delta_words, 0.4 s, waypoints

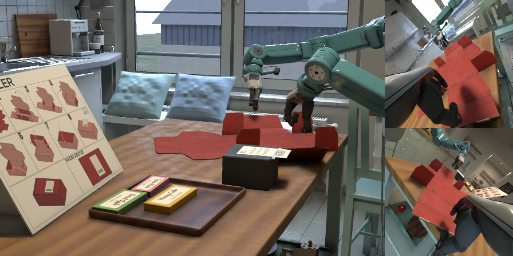R 219 353 1908, -2 99 -13, -15 -14 -98, 26, tips 17 18 106, 16 76 108, 7 43 74. L 277 318 1445, -4 100 9, 37 9 -93, 27, tips 16 -18 107, 16 -76 108, 6 -43 74. Base. Camera 1253, 0 21 98, 100 0 0

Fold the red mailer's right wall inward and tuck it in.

R down 1 close 1t500500500i500500500m500500500 L left 14 down 10 away 152 tipnear 3 ccw 1 tipright 1 close 1t500500500i500500500m500500500 B500500500
